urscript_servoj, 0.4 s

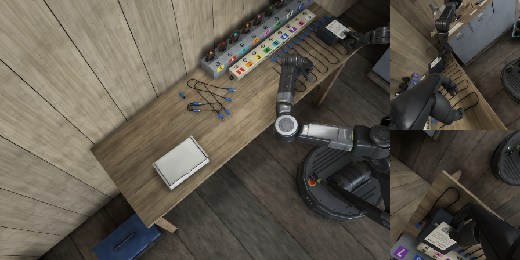R joints 63 55 -77 108 41 -58 -126, 567 -248 77, 96 13 -26, -26 -3 -97, 0, tips 15 39 124, 24 52 125, 7 52 126, -10 40 65, -21 39 59. L joints 81 47 -78 93 107 -67 -44, 480 142 146, 0 0 -100, -8 100 0, 36, tips 15 -21 125, 23 -72 125, 6 -73 125, -10 -40 66, -22 -39 60. Torso joints 285. Base. Camera -10 920 1484, 37 -14 -92, -53 -85 -9
servoj([1.1019, 0.9572, -1.3444, 1.8769, 0.7112, -1.0190, -2.2003]) # right
rq_move(255) # right
set_thumb([0.015, 0.039, 0.124]) # right
set_index([0.024, 0.052, 0.125]) # right
set_middle([0.007, 0.052, 0.126]) # right
set_ring([-0.010, 0.040, 0.065]) # right
set_little([-0.021, 0.039, 0.059]) # right
servoj([1.4202, 0.8130, -1.3571, 1.6233, 1.8728, -1.1618, -0.7726]) # left
rq_move(158) # left
set_thumb([0.015, -0.021, 0.125]) # left
set_index([0.023, -0.072, 0.125]) # left
set_middle([0.006, -0.073, 0.125]) # left
set_ring([-0.010, -0.040, 0.066]) # left
set_little([-0.022, -0.039, 0.060]) # left
set_torso([0.285])
set_base([0.000, 0.000, 0.0000])

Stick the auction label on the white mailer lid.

servoj([1.1667, 0.9875, -1.3121, 1.9794, 0.7747, -1.1290, -2.1842]) # right
set_thumb([0.016, 0.048, 0.121]) # right
set_index([0.023, 0.049, 0.124]) # right
set_middle([0.006, 0.045, 0.123]) # right
set_ring([-0.010, 0.040, 0.061]) # right
set_little([-0.020, 0.040, 0.056]) # right
servoj([1.4203, 0.8141, -1.3571, 1.6255, 1.8724, -1.1615, -0.7717]) # left
rq_move(159) # left
set_index([0.024, -0.072, 0.125]) # left
set_ring([-0.011, -0.040, 0.066]) # left
set_little([-0.021, -0.039, 0.060]) # left
